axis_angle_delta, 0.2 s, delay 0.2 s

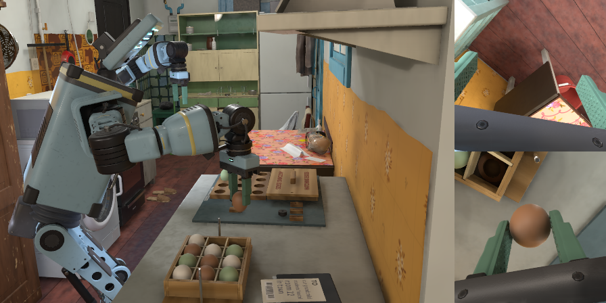R 311 -634 138, 0 0 -100, -19 98 0, 42. L 430 168 295, 0 0 -100, 0 100 0, 110. Base. Camera -148 -1580 540, 40 88 -25, 91 -42 -3

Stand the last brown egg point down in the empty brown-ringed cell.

right position: -4.1 -5.8 -1.9; rotation: -0.36 0.26 0.89 1.3; gripper: 3.8
left position: 0.0 0.0 0.0; rotation: 0.66 0.75 -0.04 0.1
